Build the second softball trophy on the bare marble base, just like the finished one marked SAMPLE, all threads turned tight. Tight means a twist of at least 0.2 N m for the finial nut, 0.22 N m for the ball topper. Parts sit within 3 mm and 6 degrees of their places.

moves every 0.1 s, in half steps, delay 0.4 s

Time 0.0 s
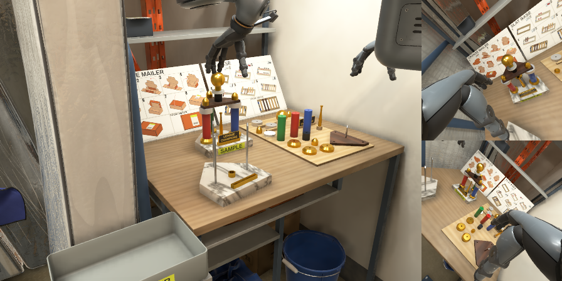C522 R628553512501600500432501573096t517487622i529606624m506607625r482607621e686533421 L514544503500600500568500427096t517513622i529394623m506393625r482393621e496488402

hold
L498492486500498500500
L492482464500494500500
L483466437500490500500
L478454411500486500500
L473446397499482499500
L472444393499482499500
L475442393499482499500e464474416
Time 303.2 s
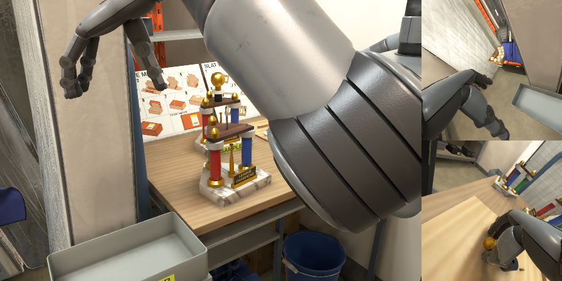C522 R597620540497600499417497444037t517519623i526573624m506573625r487540567e658522501 L466524370500600500600500501096t517513622i529394623m506393625r482393621e523520300

Rt500504500i500496500m500495500
Rt500504500i500496500m500495500
Rt500505500i500496500m500495500
Rt500505500i500496500m500495500
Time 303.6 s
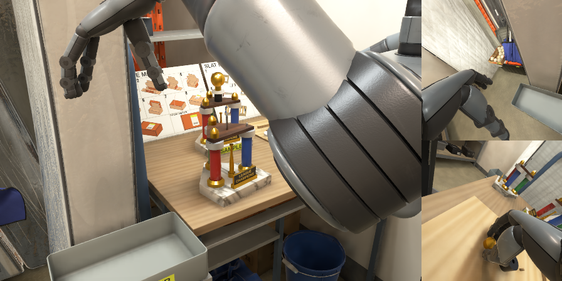C522 R597620540497600499417497444027t516524623i525568624m506566625r487540567e658522501 L466524370500600500600500501096t517513622i529394623m506393625r482393621e523520300

Rt501501500i500501500m500499500
Rt501506499i500499500m500498499r500500499
Rt501511497i500496499m500496498r500500497
Rt501514496i499494498m500494497
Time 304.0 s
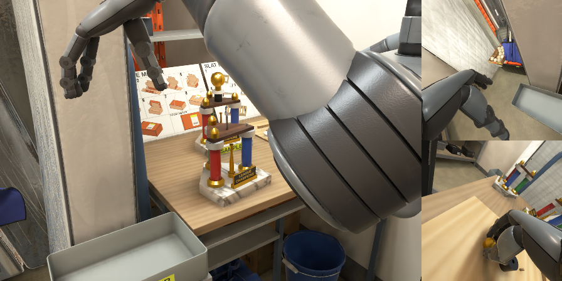C522 R597620540497600499417497444020t516526624i525564625m506561625r487540567e658522501 L466524370500600500600500501096t517513622i529394623m506393625r482393621e523520300

R499500499r500500497
R490484493500494500500t501513497i499492498m500492497r500500497
R478466482500486500500r500500497
R455454463500474500500m500493497r500500497
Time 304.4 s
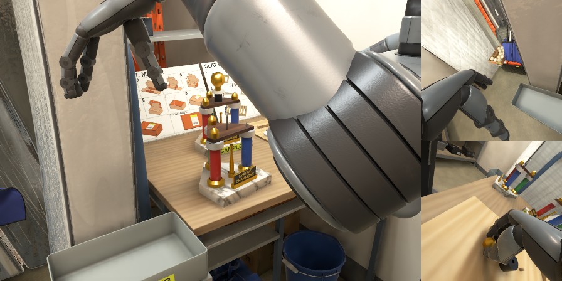C522 R597620540497600499417497444018t517528623i525564625m506560625r487540565e658522501 L466524370500600500600500501096t517513622i529394623m506393625r482393621e523520300

R434446444500462500500r500500497
R422442433501454499500e470482512
R419442430500450500500r500501498e457480515
R418442429500450500500e448482518
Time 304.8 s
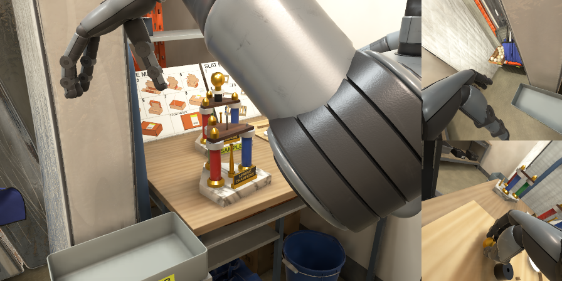C522 R593615538497600499421497438017t516528624i525563625m506559625r487540561e659521501 L466524370500600500600500501096t517513622i529394623m506393625r482393621e523520300

R419442430500452500500e443484518
R419442430500452500500r500501499e433484519
R419442430497452500500e427484515
R419442430497452500500e419484512
